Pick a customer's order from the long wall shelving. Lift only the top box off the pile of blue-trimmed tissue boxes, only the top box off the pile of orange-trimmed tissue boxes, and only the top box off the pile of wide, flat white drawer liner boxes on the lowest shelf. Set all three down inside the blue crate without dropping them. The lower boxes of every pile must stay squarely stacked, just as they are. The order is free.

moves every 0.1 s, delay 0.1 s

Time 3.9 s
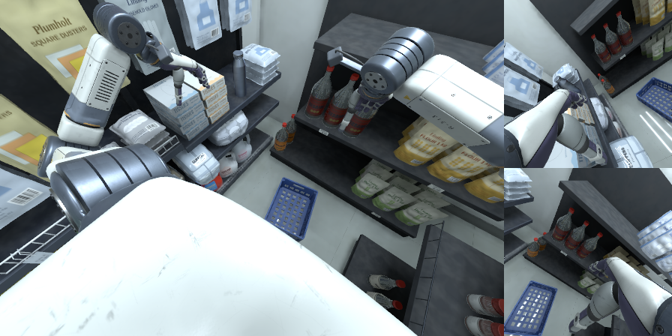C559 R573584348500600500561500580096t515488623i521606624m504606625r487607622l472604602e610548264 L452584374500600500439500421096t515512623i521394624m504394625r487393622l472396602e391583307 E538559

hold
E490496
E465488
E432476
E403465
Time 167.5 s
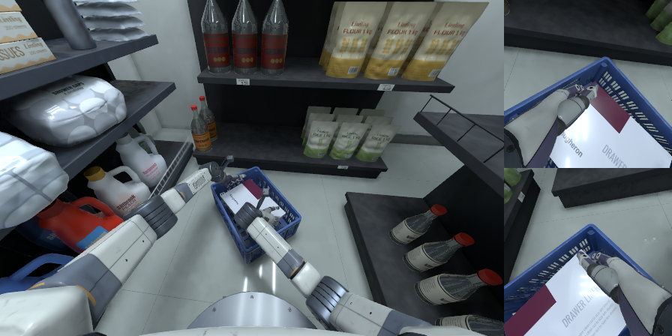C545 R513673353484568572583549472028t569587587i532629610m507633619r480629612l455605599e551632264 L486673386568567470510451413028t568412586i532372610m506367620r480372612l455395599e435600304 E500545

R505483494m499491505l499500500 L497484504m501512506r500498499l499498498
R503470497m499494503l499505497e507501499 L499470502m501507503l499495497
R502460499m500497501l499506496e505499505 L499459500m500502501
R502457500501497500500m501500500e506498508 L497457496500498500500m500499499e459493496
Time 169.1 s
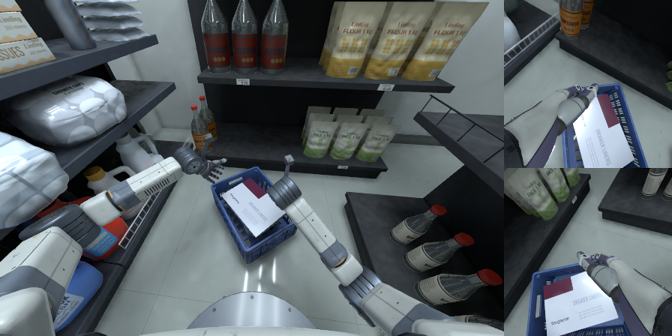C545 R521633353451566557585551515031t569587587i532629610m506638616r479630612l454609596e573628270 L475633373575566504548450428030t568412586i532372610m505363617r479370611l455391597e395591290 E500545

R500500500500500500500
hold
L500500500
hold
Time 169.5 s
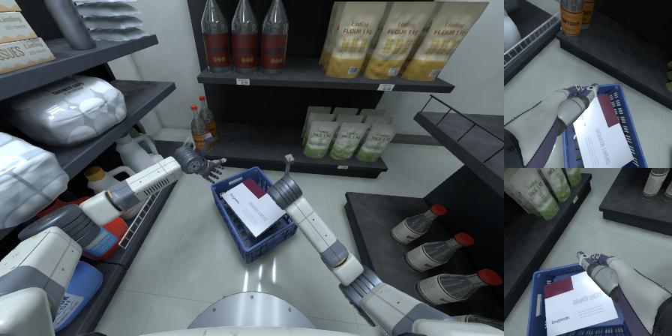C545 R521633353450566557585551515031t569587587i532629610m506638616r479630612l454609596e573628270 L474633373575566504548449428030t568412586i532372610m505362617r479370611l455391597e395591290 E500545

hold
hold
hold
hold
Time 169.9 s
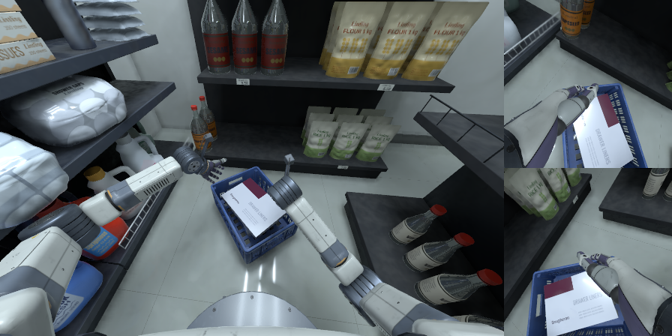C545 R521633353450566557585551515031t569587587i532629610m506638616r479630612l454609596e573628270 L474633373575566504548449428030t568412586i532372610m505362617r479370611l455391597e395591290 E500545

done
